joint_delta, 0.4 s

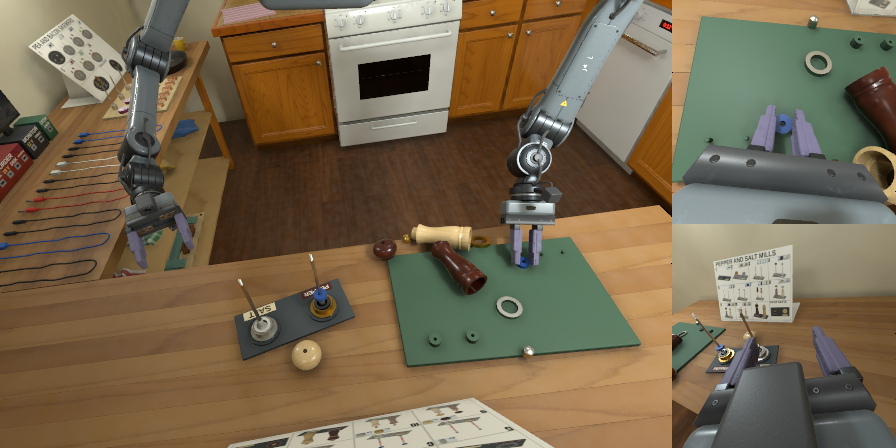R joints 15 43 -41 87 -9 15 38, 580 -171 186, 70 69 -18, 70 -71 0, 78. L joints 16 77 -94 97 35 -23 -94, 329 502 32, 70 11 -71, 16 -99 0, 25. Torso joints 700. Base. Camera 898 328 686, -64 -28 -71, -29 95 -11

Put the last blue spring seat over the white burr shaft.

L516554517590473469481475 B500500500
